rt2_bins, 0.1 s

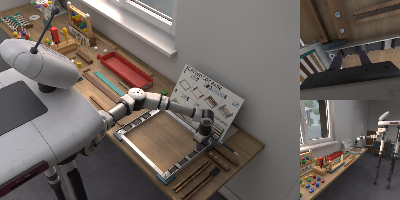R 825 -155 37, 1 -1 -100, -100 -1 -1, 46. Base. Camera -52 -725 1310, 48 55 -68, 75 -66 0

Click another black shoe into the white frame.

0 128 128 128 128 128 128 113 128 128 128
